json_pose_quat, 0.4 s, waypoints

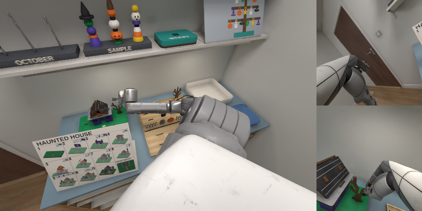R 653 -441 934, 32 18 -93, 74 -66 13, 0, tips 17 42 134, 18 58 136, 7 49 68, -11 47 60. L 520 354 1042, 46 0 -89, -89 0 -46, 104, tips 9 10 133, 25 -112 135, 6 -113 135, -11 -113 131. Base. Head -58 47. Camera 96 -68 1570, 36 -58 -73, -85 -53 0
{"right": {"position": [0.653, -0.441, 0.934], "rotation": [0.015, -0.890, -0.415, -0.188], "gripper": 0.000, "thumb": [0.017, 0.042, 0.134], "index": [0.018, 0.058, 0.136], "middle": [0.007, 0.049, 0.068], "ring": [-0.011, 0.047, 0.060]}, "left": {"position": [0.520, 0.354, 1.042], "rotation": [0.169, -0.685, 0.688, -0.168], "gripper": 0.104, "thumb": [0.009, 0.010, 0.133], "index": [0.025, -0.112, 0.135], "middle": [0.006, -0.113, 0.135], "ring": [-0.011, -0.113, 0.131]}, "base": [0.000, 0.000, 0.000], "head": [-1.014, 0.821]}

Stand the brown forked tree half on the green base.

{"right": {"position": [0.659, -0.446, 0.931], "rotation": [0.042, -0.894, -0.411, -0.172], "thumb": [0.021, 0.074, 0.119], "index": [0.024, 0.027, 0.119], "middle": [0.007, 0.048, 0.068], "ring": [-0.011, 0.046, 0.060]}}
